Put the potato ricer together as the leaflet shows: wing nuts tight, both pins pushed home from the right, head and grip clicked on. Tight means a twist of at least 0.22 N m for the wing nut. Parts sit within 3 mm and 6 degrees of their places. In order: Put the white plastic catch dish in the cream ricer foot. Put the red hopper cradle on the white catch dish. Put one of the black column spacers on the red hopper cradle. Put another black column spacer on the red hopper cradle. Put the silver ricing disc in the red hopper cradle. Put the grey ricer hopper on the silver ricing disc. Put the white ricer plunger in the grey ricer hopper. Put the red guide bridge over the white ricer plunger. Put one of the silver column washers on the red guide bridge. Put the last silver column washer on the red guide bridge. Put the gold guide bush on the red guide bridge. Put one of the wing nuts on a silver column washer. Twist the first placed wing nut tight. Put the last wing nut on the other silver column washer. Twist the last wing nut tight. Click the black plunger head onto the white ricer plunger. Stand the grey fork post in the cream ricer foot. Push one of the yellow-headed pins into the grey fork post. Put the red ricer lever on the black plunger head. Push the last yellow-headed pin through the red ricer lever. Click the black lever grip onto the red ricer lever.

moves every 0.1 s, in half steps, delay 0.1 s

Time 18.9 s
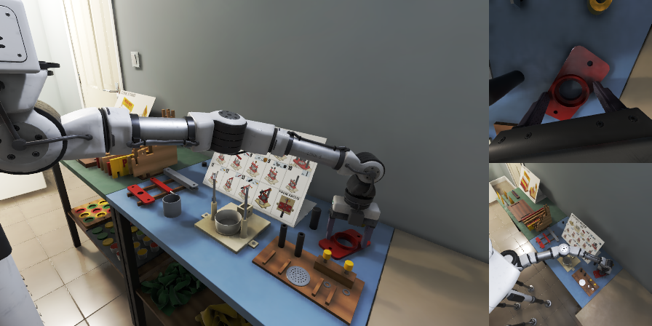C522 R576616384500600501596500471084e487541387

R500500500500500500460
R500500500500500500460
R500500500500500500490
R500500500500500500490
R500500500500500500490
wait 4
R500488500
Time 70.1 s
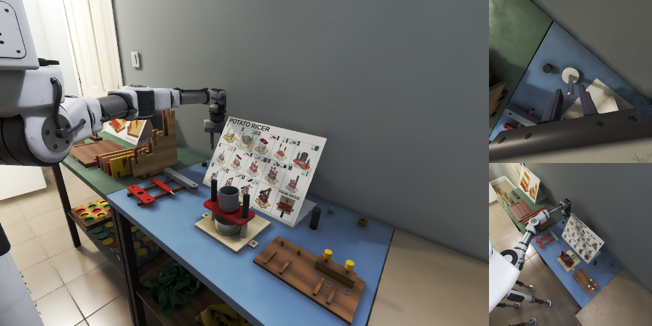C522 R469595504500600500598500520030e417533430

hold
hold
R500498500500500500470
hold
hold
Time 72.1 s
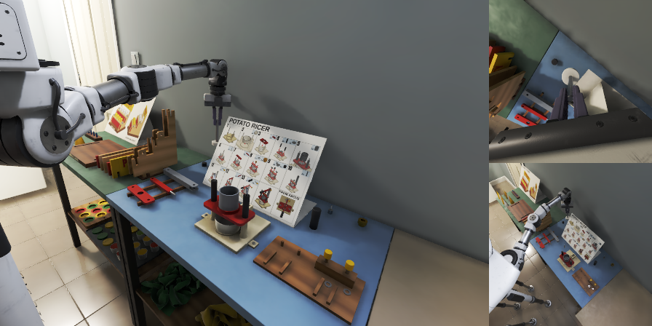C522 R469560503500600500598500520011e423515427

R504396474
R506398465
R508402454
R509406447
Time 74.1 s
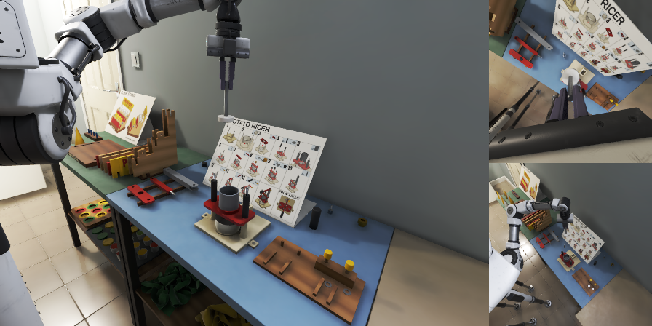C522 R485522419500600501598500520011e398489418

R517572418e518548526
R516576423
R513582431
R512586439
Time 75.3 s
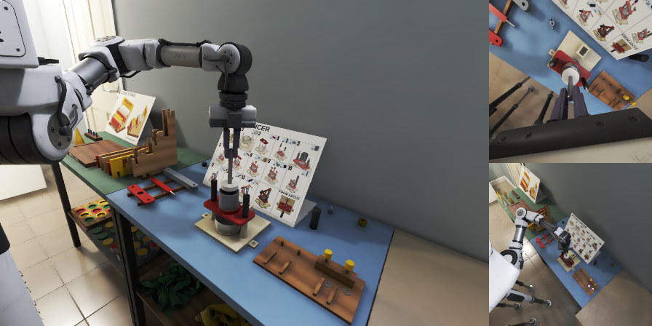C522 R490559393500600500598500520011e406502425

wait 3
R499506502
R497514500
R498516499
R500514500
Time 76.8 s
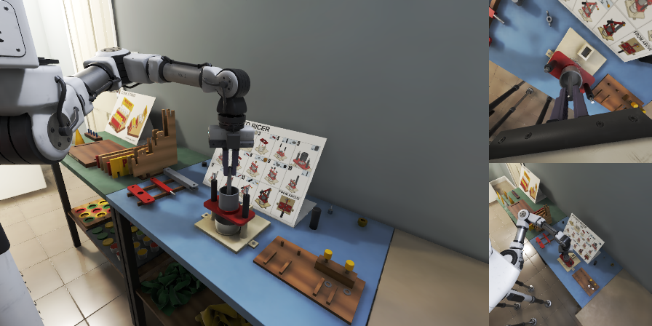C522 R490574393500600500598500520011e406510427

R501506498
R501502498
R500500500
hold
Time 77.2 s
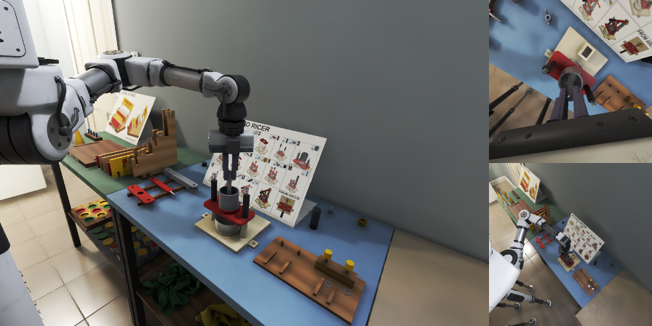C522 R490575393500600500598500520011e407511427

R500500500500500500510
hold
hold
hold
hold
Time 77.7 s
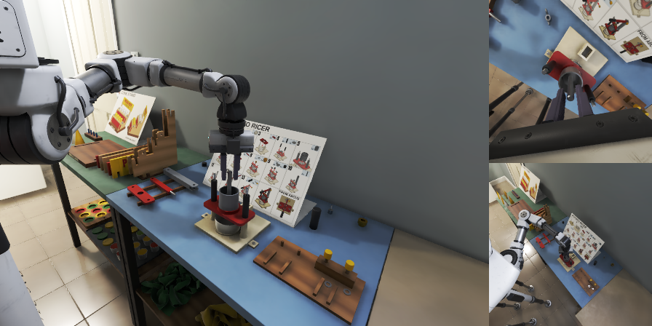C522 R490575393500600500598500520021e407511427

hold
R500488500e497488498
R497474500e494482495
R492452504500496500500e486476492
R481442509500492500533e473474490
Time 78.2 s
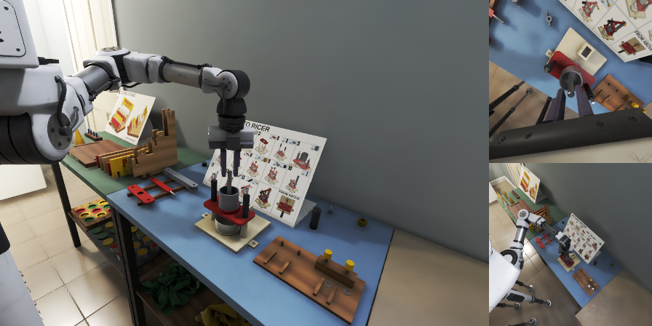C522 R490570393500600500598500521021e405507426

R452462522500488500500e439484488
R424498534500484500500e408502488
R409524541499482502500e396516484
R408534542499482502500e395524478
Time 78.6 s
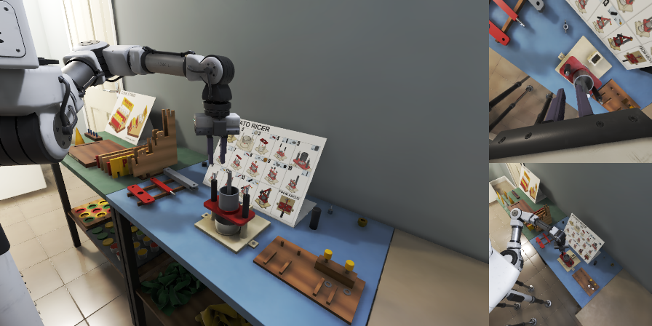C522 R478566399501600500595499530028e394506424

R411540542500482500500e398528471
R414542541500482500500e400526465
R415544540500482500500e406526459
R415544540500482500500e412526454
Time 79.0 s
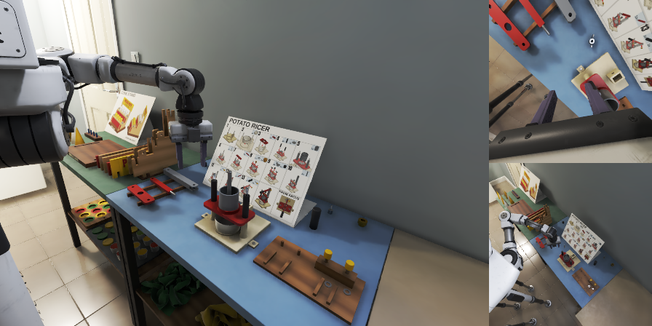C522 R457576408501600500590499544054e367513416

R416546538502482501500e415526451
R415546540502482501500e423526447
R416548538499482502500e427526445
R416548538499482502500e430524443
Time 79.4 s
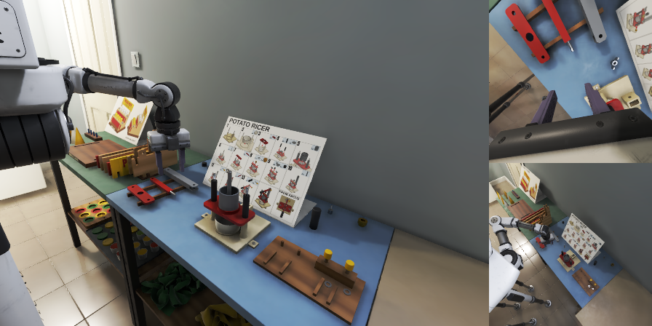C522 R439586417501600500583500555054e350518405

R418550539500482500500e440524442
R418552539502482501500
R419554538502484501500
R421554537500484500500
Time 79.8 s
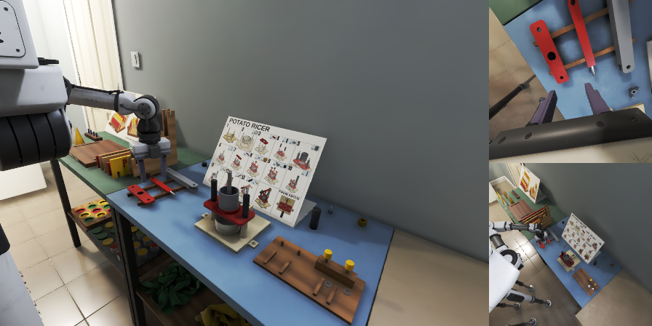C522 R424596424500600500577500564054e340523396

R432556532500484500500e470524459
R444554526502486501500e479520470
R467544515502488501500e489518485
R485530507500492500500
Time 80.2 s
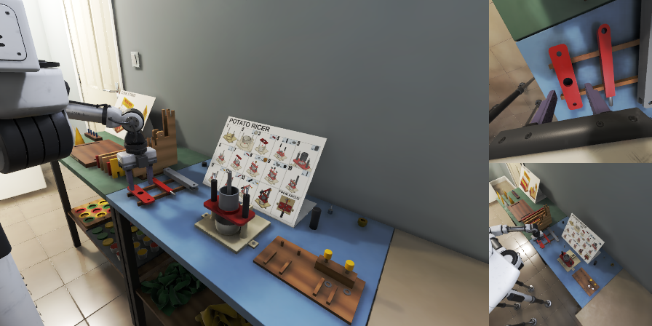C522 R410608430500600500568500573054e333529386

R497518500
hold
hold
hold
hold
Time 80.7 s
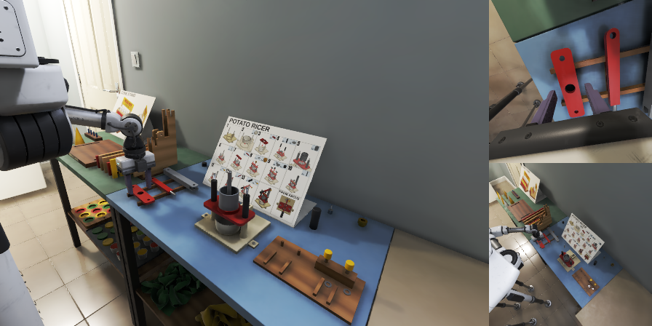C522 R409610430501600500567500574054e333531386

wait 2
R500506500
R500514500
R500524500
R500528500
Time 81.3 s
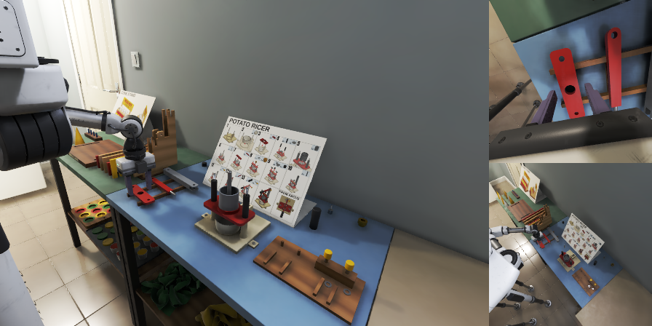C522 R409612430501600500568500574054e333531386

R500524500
R500518500
R500510500
hold
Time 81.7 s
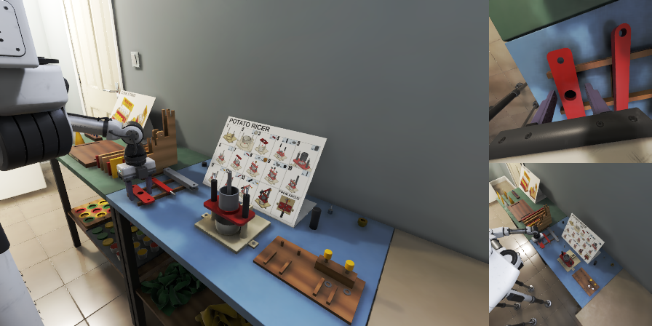C522 R409617430500600500567500574054e333534387

hold
R500500500502500501460
R500500500502500501460
R500500500500500500460
hold
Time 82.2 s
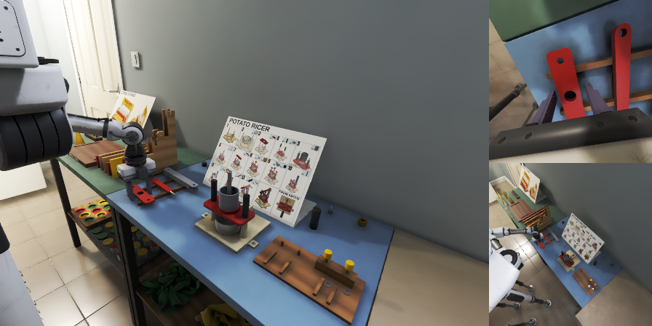C522 R409617430500600501567500574050e334535387

R500500500500500500460
R500500500500500500490
R500500500500500500490
R500500500500500500490
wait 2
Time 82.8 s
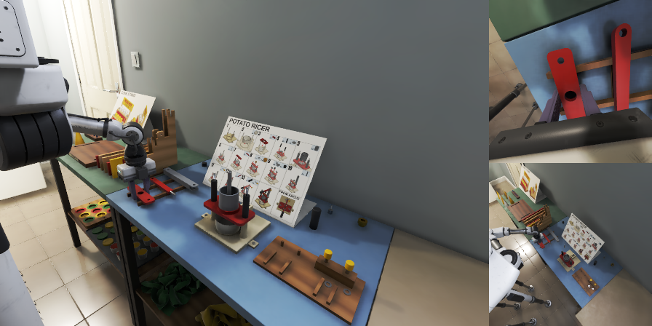C522 R409617430500600500567500574035e334535387

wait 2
R500486500
R504470498
R519448491500498500500
R537434482e512460518
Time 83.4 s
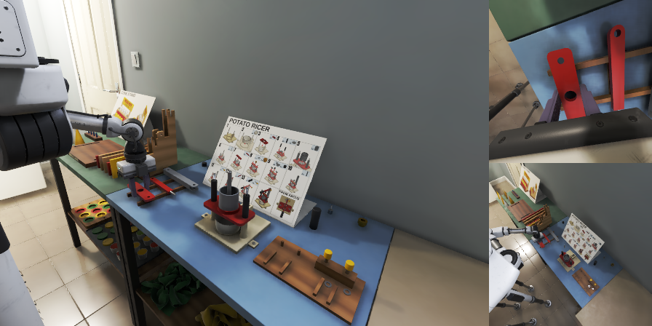C522 R411611429500600500567500574035e334532387

R558428475
R571430467500498500500
R580436461
R582438461e551470556
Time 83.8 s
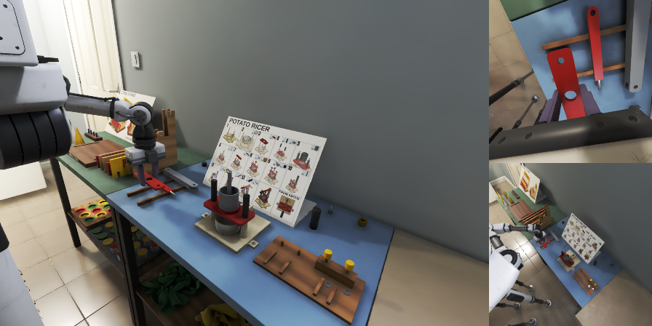C522 R425596423500600501566499575035e340525395

R585440460500498500500e560466560
R585440460e566468560
R585442460498498499500e574468558
R585444460
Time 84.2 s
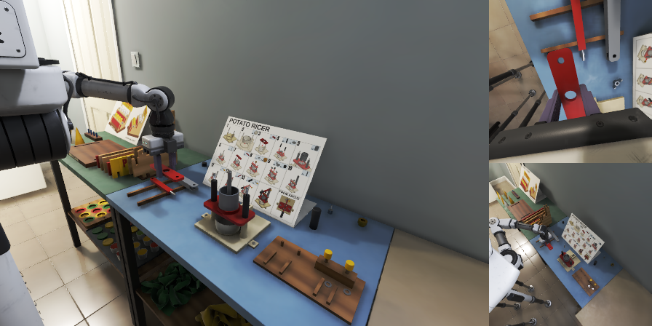C522 R443584415500600501565500576035e353518408

R588446460498498499500
R588446460500498500500
R590448461500498500500e597460543
R591450459e600460535
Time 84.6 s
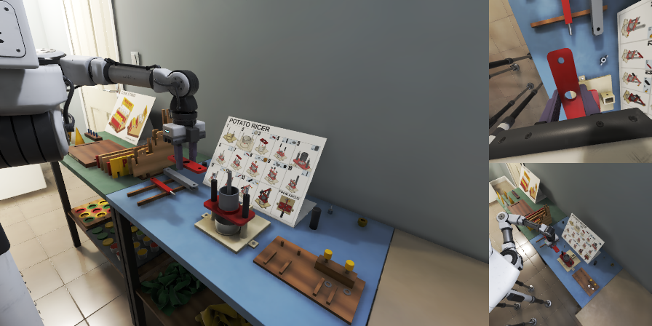C522 R459574407500600500564500577035e367513416

R592456458e602464529
R593460456498498499500
R593472456
R588490460501498498500
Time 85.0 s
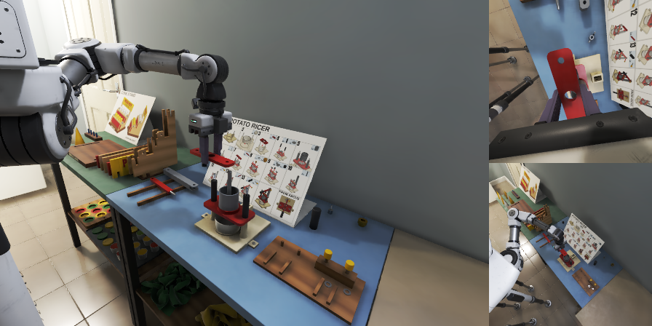C522 R482564397500600499563500578035e395504424

R561518473501498498500
R531538485
R510544497
R502540501e505512504
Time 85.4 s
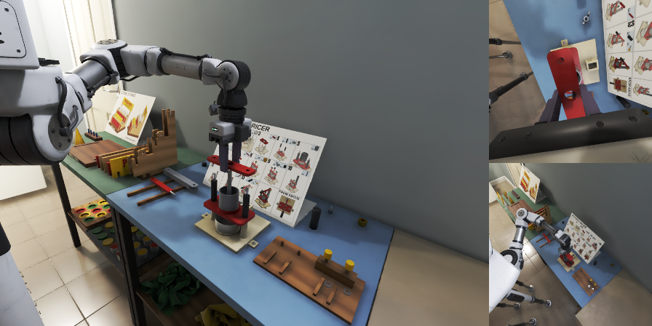C522 R490570393500600500562500578035e406505426

R500532500
R498526499
R498514499
hold
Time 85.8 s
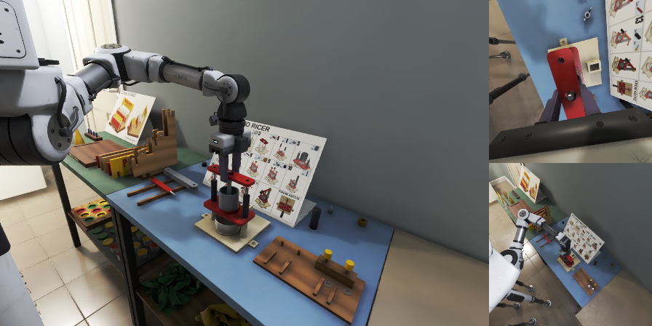C522 R490576393501600500562500578035e407507426

R500500500
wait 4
R500504500
R500510500
R500514500
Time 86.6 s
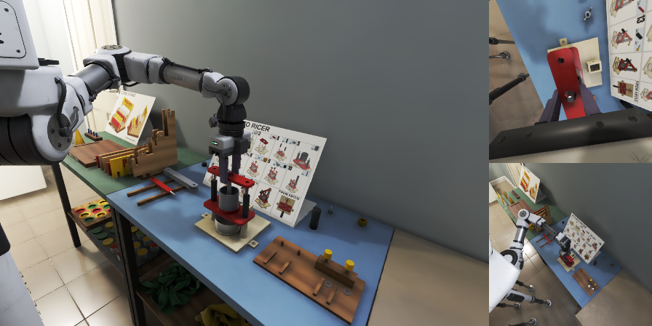C522 R490577393501600500562500578035e407508426

R500512500
R500510500
R500512500
R500518500
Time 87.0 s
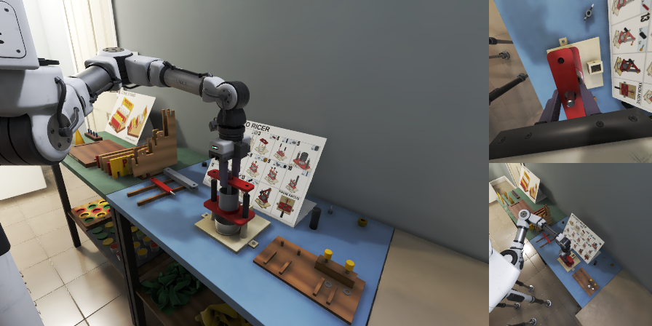C522 R490580393500600500562500578035e407509427

R501522498
R501520498
R500514500
hold
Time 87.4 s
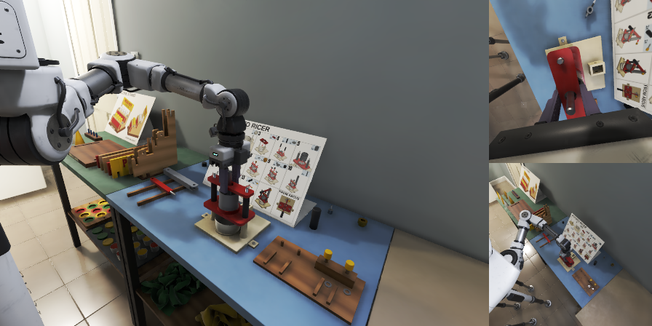C522 R490584393500600500562500578035e408511427

hold
hold
R500500500500500500510
hold
hold
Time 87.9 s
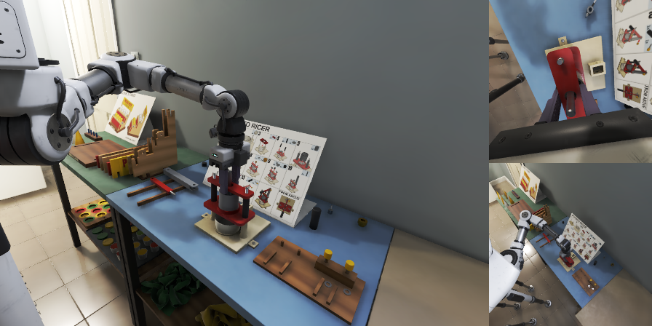C522 R490584393500600500562500578042e408511427

hold
hold
hold
R500488500
R500470500
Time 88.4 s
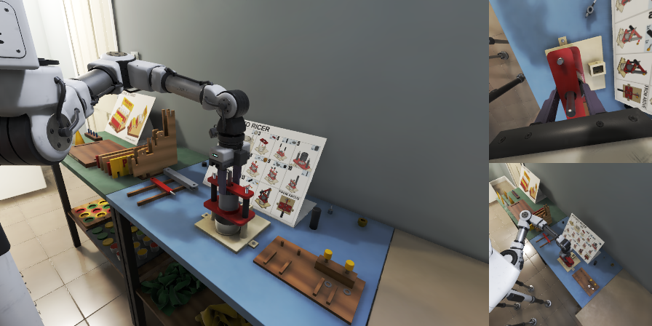C522 R490583393500600500562500578045e408511427

R499446502e493472493
R503428500500502500500e495462489
R518428486500514500500e517466490
R538442471500528500476e544480494
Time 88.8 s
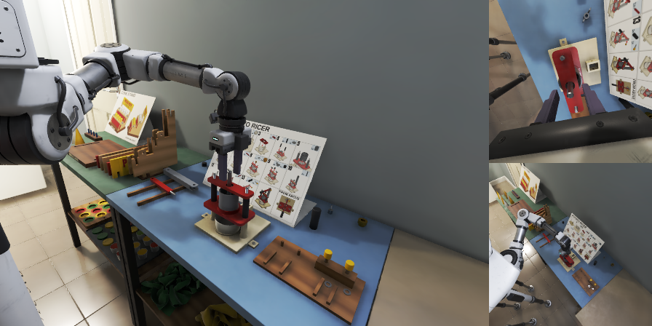C522 R492570392501600500565499576045e408505425

R562474456499538502500e578496497
R578506443500542500500e602508495
R586524436500542500500e614516489
R587530434500540500500e613522483
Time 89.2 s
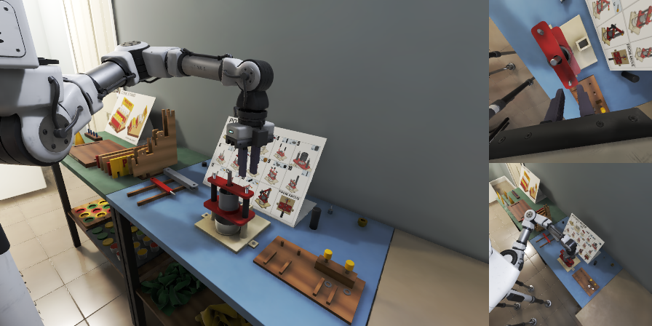C522 R507569381500600500584500554021e428505424

R586532436500540500500e608524477
R584534438501538498500e603526470
R584536438501536498500e599530465
R583538439501532498500e596532459
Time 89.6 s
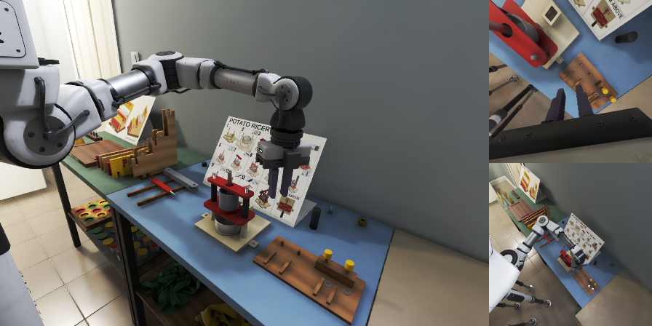C522 R525576368500600500596500528021e450511418

R582540438498526499500e590530454
R582542438498520499500e583528449
R582546441
R581550442501504498500
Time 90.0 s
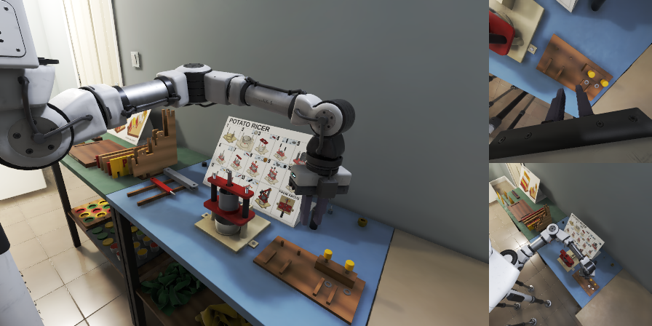C522 R540583356500600500599500514021e465516410

R577556445
R573562447e564540435
R562566456e552540441
R547568465e536538454
